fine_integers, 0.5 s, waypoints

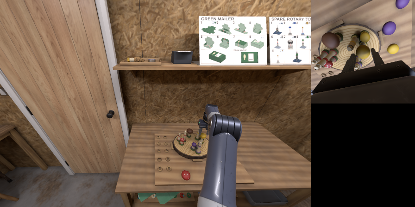R 624 -237 153, -1 0 -100, -8 -100 0, 48. Base. Camera 32 151 760, 87 -1 -49, -1 -100 0
62449,-23662,15297,-31373,1255,81,4789,0,0,0

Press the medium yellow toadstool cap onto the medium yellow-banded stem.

62435,-23665,15725,-31359,1256,113,2026,-18,24,0
